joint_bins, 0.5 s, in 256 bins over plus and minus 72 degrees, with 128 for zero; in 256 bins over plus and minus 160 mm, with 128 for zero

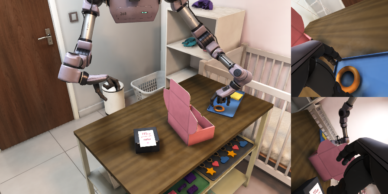R joints 21 16 94 84 -104 -97, 487 -163 1074, 23 52 -83, -46 81 38, 60, tips 15 9 125, 24 85 126, 5 84 125, -11 40 66, -27 38 60. L joints 10 36 56 70 -92 -121, 329 485 845, 0 -1 -100, 12 99 -1, 80, tips 15 0 124, 25 -94 125, 5 -94 125, -11 -40 66, -27 -38 59. Torso joints 629. Base. Camera 1501 -103 1656, -85 9 -52, 12 99 -3

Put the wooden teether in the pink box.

128 128 128 128 128 128 161 128 128 128 128 128 128 128 128 128 128 128 128 128 128 128 136 123 110 121 131 118 212 128 128 128 128 128 128 128 128 128 128 128 128 128 128 128 128 128 128 128
